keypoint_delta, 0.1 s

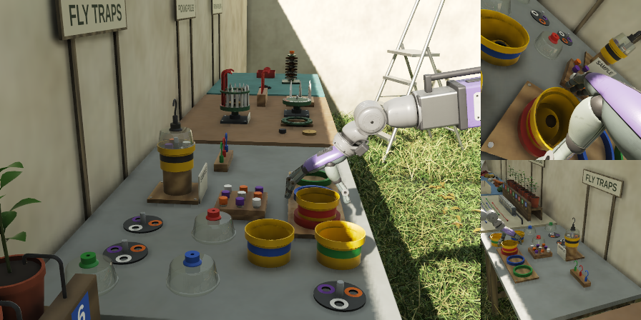R 184 451 1108, 1 100 -1, -98 2 21, 93, tips 15 -23 116, 21 116 111, 4 118 115, -12 118 112, -29 112 90. Base. Camera 521, 0 30 95, 100 0 0

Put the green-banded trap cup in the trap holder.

R504482476t500500500i500499500m500500500r500500500l500500500 B500500500
